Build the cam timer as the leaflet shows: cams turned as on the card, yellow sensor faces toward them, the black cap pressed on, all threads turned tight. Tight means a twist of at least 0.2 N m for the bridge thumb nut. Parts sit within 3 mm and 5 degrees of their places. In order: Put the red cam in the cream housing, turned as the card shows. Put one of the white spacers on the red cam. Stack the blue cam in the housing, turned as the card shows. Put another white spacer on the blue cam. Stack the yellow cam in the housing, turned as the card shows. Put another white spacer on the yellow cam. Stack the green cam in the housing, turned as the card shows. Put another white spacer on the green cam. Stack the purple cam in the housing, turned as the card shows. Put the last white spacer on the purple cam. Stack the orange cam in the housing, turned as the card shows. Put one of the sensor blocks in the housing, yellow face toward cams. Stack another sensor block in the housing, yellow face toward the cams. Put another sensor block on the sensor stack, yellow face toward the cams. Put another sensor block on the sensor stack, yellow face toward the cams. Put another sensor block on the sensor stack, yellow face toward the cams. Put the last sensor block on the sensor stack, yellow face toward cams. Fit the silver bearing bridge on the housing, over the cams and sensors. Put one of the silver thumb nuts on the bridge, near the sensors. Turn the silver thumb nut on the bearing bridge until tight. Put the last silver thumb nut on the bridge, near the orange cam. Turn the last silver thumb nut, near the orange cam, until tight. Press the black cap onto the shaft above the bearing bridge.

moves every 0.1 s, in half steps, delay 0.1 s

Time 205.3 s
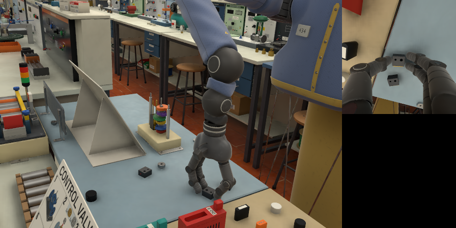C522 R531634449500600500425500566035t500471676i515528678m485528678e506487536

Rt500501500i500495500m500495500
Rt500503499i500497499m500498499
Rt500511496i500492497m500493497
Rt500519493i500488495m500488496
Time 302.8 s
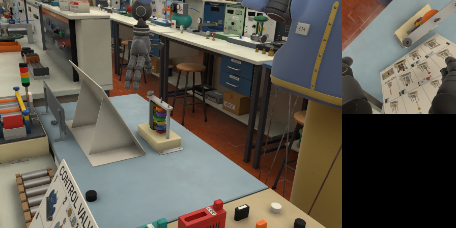C522 R471588561498600498485498401152t500381656i515619660m485619660e494475663

R437510542499444504500e509514531
R439510543500444506500e509510527
R442510540500444506500
R444510541500444506500
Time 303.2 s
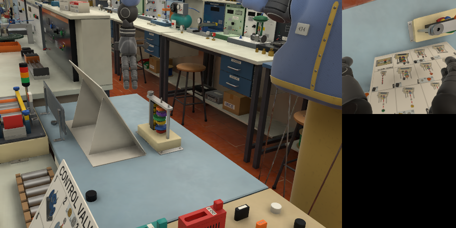C522 R456591571497600496528497404152t500381656i515619660m485619660e496477670

R444512541500444506500
R446514540500442506500e505508515
R450516537500442506500
R452516535500444506500
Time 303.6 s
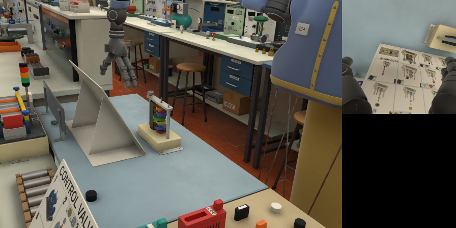C522 R444595579496600495566498425152t500381656i515619660m485619660e498479675

R454518536500444506500e500532517
R454518536500444506500e499538519
R457520533499444508500
R458520531499444508500e499536515
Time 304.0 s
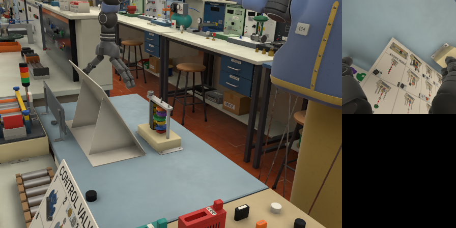C522 R433600587495600492592501460152t500381656i515619660m485619660e498483678

R461522530499444508500e496538509
R461522528500444506500
R461522528502444507500e496532505
R462520526501444509500
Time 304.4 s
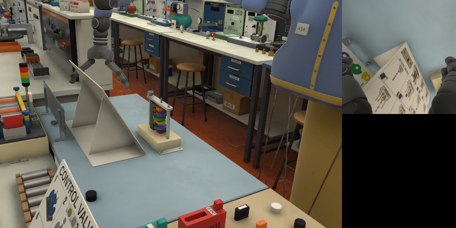C522 R423605594495599490600505502152t500381656i515619660m485619660e498489681

R465522525499444508500
R464520523501444509500e491530495
R462522520501444509500
R463522518501444509500
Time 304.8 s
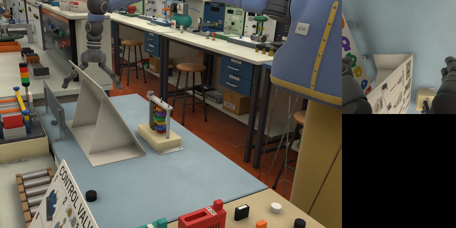C522 R415611599495599488589510544152t500381656i515619660m485619660e497494681

R462518516503444510500e489516483
R465518514504446512500e489526485
R464520510504446512500
R463520507503444514500
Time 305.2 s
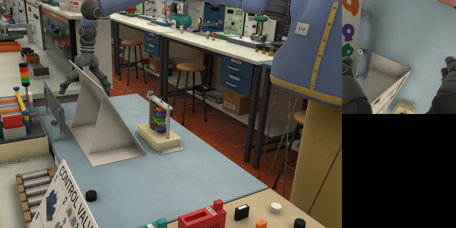C522 R407615602494599487566514574152t500381656i515619660m485619660e495498678

R463520503503444516500e489518483
R462518498504446519500e493526491
R462518492503448520500e493526491
R461518485503450525500e496516494
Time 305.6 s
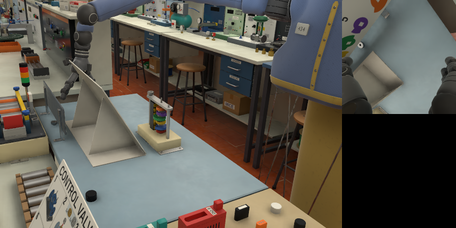C522 R397621603488598486523517596152t500381656i515619660m485619660e493501675

R461516479501450530500
R465514474501454537500
R468512473499460542500
R472512477497466548500
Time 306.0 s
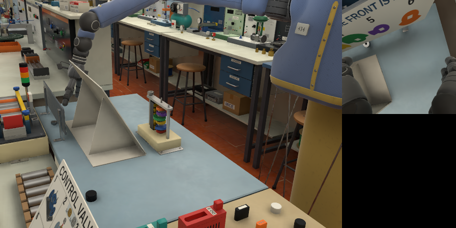C522 R387625598472594481483515597152t500381656i515619660m485619660e493503676

R477510481495472554500
R483506489491482557500
R491504496489490556500
R497502503490494554500
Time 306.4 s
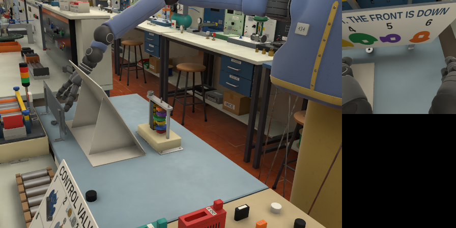C522 R381628594444577471461506592152t500381656i515619660m485619660e499509687

R500502506490496548500e523538536
R500504504491498541500
R497506501491500535500
R498510499493502525500
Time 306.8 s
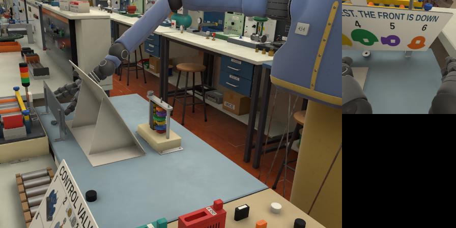C522 R379628595424555466458497591152t500381656i515619660m485619660e504516694

R496508494495500518500
R497504492
hold
hold
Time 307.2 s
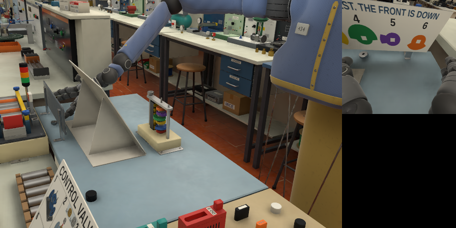C522 R378630595419546465458495591152t500381656i515619660m485619660e503521693

R504496500
R504496500499500502500
hold
hold
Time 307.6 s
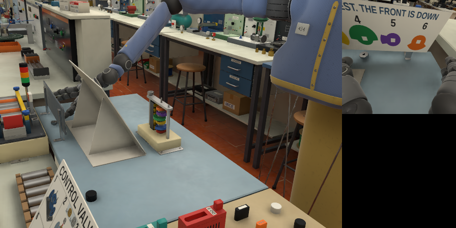C522 R378630594418545465458495591152t500381656i515619660m485619660e503521693

R497504490e493514489
R492512482501500498500
R489514479501502498500
R489508479503504499500
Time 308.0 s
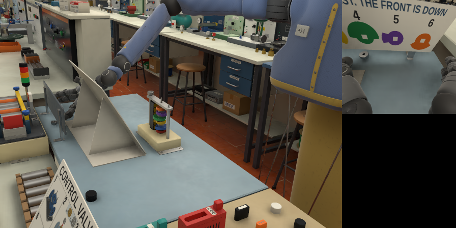C522 R376633592418546465458495591152t500381656i515619660m485619660e502523691

R490508481503504497500
R490506481
R489506485501504496500
R490504488503504497500
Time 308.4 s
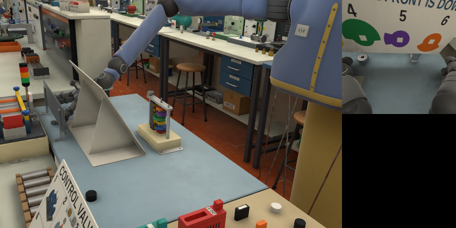C522 R373635588418548467460495592152t500381656i515619660m485619660e498524686

R492502488503504497500
R491500490501504496500
R494498493501504496500
R498498495
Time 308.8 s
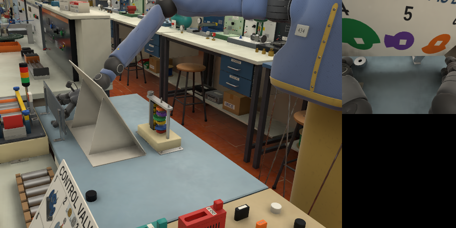C522 R371637586419550470463495593152t500381656i515619660m485619660e496524682

R501496496503502499500
hold
hold
hold
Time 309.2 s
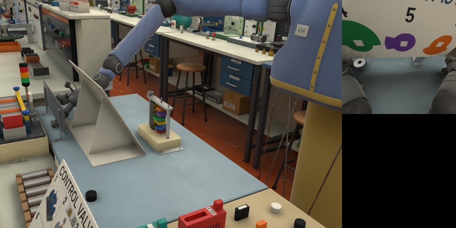C522 R370637586419552472464494593152t500381656i515619660m485619660e495524680

R501496503499502502500
R500496506499504502500
R499496508501504503500
R501496509501506503500
R501496509501506503500
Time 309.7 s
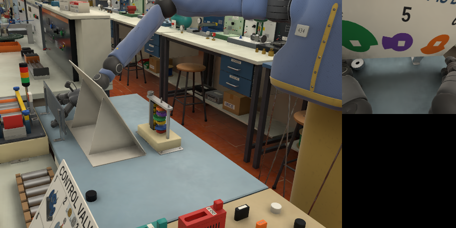C522 R370637587418551474466494594152t500381656i515619660m485619660e495524680

R500494511501506503500
R499494513500508504500
R499496515500510504500
R499496513500510504500
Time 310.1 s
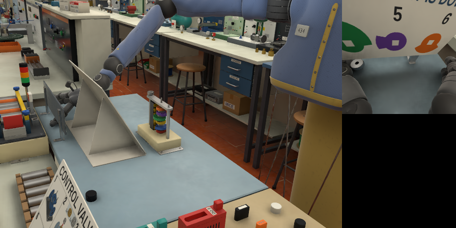C522 R369636589416549478471493595152t500381656i515619660m485619660e495525681

R499494513500508504500
R499494513501508503500
R499494513501508503500
R499494508501506503500
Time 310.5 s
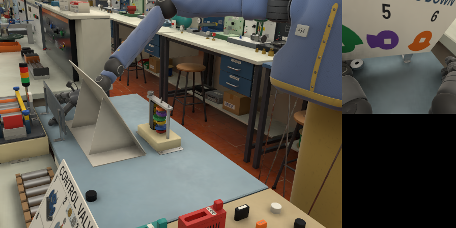C522 R369636593414547483477493597152t500381656i515619660m485619660e495525681

R500496506501504503500
hold
hold
Rt500501501
